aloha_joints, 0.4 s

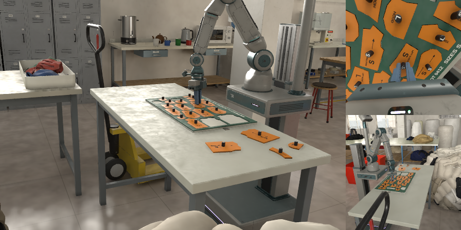R joints 19 28 -2 138 14 19 29, 364 -102 854, -4 8 -100, -89 -45 0, 13. Torso joints 535. Base. Camera 1275 1430 1329, -43 -85 -30, -90 44 4
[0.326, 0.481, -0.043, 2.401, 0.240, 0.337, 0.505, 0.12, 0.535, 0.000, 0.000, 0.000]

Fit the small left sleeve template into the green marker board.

[0.330, 0.494, -0.038, 2.400, 0.244, 0.325, 0.501, 0.00, 0.535, 0.000, 0.000, 0.000]
